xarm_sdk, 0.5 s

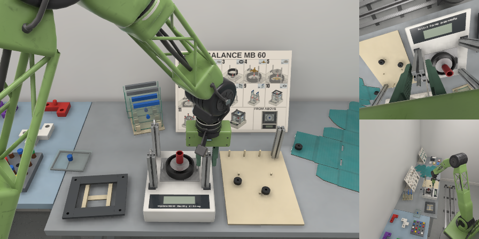R 680 -168 154, 0 0 -100, -54 84 0, 31. Base. Camera 141 -451 814, 64 44 -64, 56 -83 -1
arm.set_servo_cartesian([679.7, -168.2, 154.3, 180.0, 0.1, -147.2])
arm.set_gripper_position(251)
base.move(0.0, 0.0, 0.0)

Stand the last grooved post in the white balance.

arm.set_servo_cartesian([697.6, -176.4, 227.3, 180.0, 0.1, -147.2])
